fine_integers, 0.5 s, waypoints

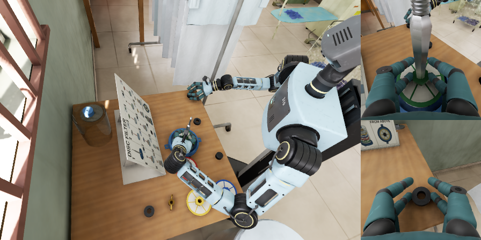R 489 -202 29, 81 31 -50, 35 -94 0, 27, tips 19 -22 131, 19 21 131, -19 28 132, -19 -26 132. L 419 123 72, 1 -87 -50, -100 -1 0, 25, tips 19 21 131, 19 -20 131, -19 -22 132, -19 21 132. Base. Camera 392 594 848, 9 -58 -81, -93 -33 13
48945,-20151,2858,-25334,-4637,-14622,2661,1857,-2170,13075,1857,2111,13066,-1857,2751,13245,-1857,-2612,13245,41929,12310,7182,15880,-15807,9186,2504,1858,2084,13135,1857,-2040,13133,-1857,-2222,13185,-1857,2142,13162,0,0,0

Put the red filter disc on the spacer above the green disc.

48031,-15207,10213,-24318,-6518,-14009,2720,1857,-2184,13070,1857,2169,13079,-1857,1313,12902,-1857,-1298,12927,41619,17411,9739,16212,-15553,9349,9578,1858,5602,13149,1857,-5612,13146,-1857,-4177,13234,-1857,4237,13222,-3,0,5
